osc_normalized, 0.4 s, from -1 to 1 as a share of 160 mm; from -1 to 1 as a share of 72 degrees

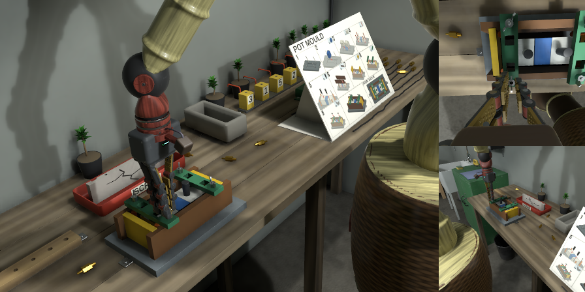R 551 200 123, 0 0 -100, -36 -93 0, 11. Camera 144 901 693, 32 -81 -49, -94 -33 -7

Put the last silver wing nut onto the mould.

[0.004, 0.002, -0.024, 0.000, 0.000, 0.000, 1.00]
